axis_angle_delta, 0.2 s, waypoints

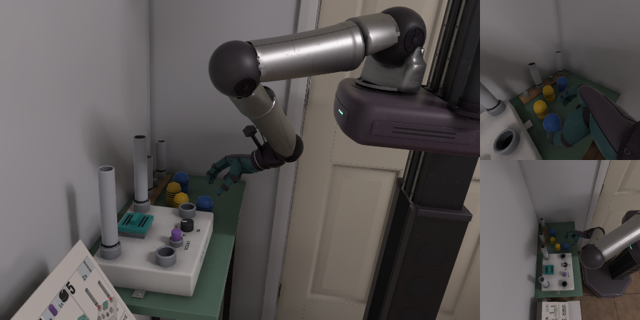R 429 -108 102, 59 33 -74, 49 -87 0, 63, tips 15 7 124, 24 86 125, 6 86 125, -10 40 66, -21 39 59. Base. Camera 295 868 584, 7 -92 -38, -99 -10 8

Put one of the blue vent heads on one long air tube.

position: -0.5 -0.5 -0.5; rotation: -0.36 0.38 0.85 0.9; gripper: 6.3; thumb: 0.0 0.0 0.0; index: 0.0 0.0 0.0; middle: 0.0 0.0 0.0; ring: 0.0 0.0 0.0; little: 0.1 0.0 0.0
base: 0.0 0.0 0.0
